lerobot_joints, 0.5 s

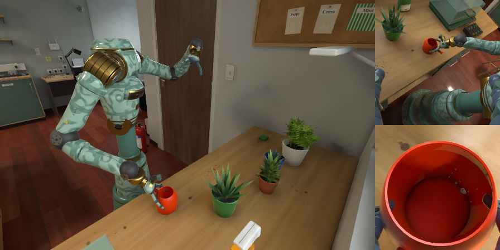R joints -38 15 14 108 -151 28 -103, 226 -294 901, 70 -4 -72, -3 -100 3, 74, tips 0 -42 97, 0 43 97. L joints 57 42 -28 113 -65 88 -99, 322 63 1315, -15 -81 -56, -94 -5 33, 83, tips 0 50 96, 0 -49 97. Torso joints 580. Camera 321 -798 1441, -2 91 -42, 100 2 0
{"right_j1.pos": -38.4, "right_j2.pos": 14.8, "right_j3.pos": 13.6, "right_j4.pos": 107.5, "right_j5.pos": -151.2, "right_j6.pos": 27.6, "right_j7.pos": -103.2, "right_grip.pos": 89, "right_thumb_x.pos": 0.0, "right_thumb_y.pos": -42.2, "right_thumb_z.pos": 96.6, "right_index_x.pos": 0.0, "right_index_y.pos": 43.1, "right_index_z.pos": 96.6, "left_j1.pos": 57.1, "left_j2.pos": 41.6, "left_j3.pos": -28.5, "left_j4.pos": 113.5, "left_j5.pos": -65.1, "left_j6.pos": 88.2, "left_j7.pos": -99.3, "left_grip.pos": 100, "left_thumb_x.pos": 0.0, "left_thumb_y.pos": 49.7, "left_thumb_z.pos": 96.4, "left_index_x.pos": 0.0, "left_index_y.pos": -49.4, "left_index_z.pos": 96.7, "t1.pos": 580.3}

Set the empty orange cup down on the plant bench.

{"right_j1.pos": -38.4, "right_j2.pos": 14.9, "right_j3.pos": 13.5, "right_j4.pos": 107.4, "right_j5.pos": -151.0, "right_j6.pos": 27.5, "right_j7.pos": -103.1, "right_grip.pos": 100, "right_thumb_x.pos": 0.0, "right_thumb_y.pos": -54.4, "right_thumb_z.pos": 93.4, "right_index_x.pos": 0.0, "right_index_y.pos": 53.8, "right_index_z.pos": 94.1, "left_j1.pos": 57.1, "left_j2.pos": 41.6, "left_j3.pos": -28.5, "left_j4.pos": 113.5, "left_j5.pos": -65.1, "left_j6.pos": 88.2, "left_j7.pos": -99.3, "left_grip.pos": 100, "left_thumb_x.pos": 0.0, "left_thumb_y.pos": 49.7, "left_thumb_z.pos": 96.4, "left_index_x.pos": 0.0, "left_index_y.pos": -49.4, "left_index_z.pos": 96.7, "t1.pos": 580.3}
